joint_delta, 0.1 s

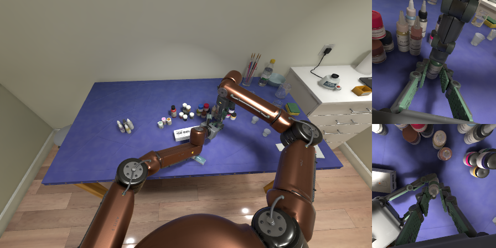R joints 61 76 -37 96 87 -101 -161, 642 -473 95, 0 0 -100, 21 -98 0, 23. L joints 97 -5 -99 57 28 -14 -106, 639 -467 32, 35 -79 -50, -91 -41 0, 28. Torso joints 239. Camera 191 -32 780, 57 -26 -78, -41 -91 0

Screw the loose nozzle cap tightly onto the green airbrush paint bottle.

R498500499501499503446494 L500499499498501501499494
